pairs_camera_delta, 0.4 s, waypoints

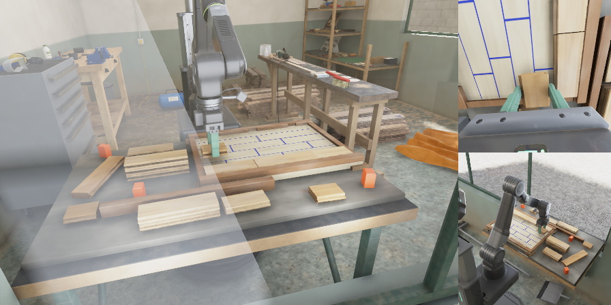R -45 -14 843, 5 90 44, 22 42 -88, 55. Base. Camera 1226, -5 -90 -43

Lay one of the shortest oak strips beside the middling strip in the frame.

position x=+0 y=+7 z=+2 grip=-10 | base forward=+0 left=+0 turn_left=+0.0
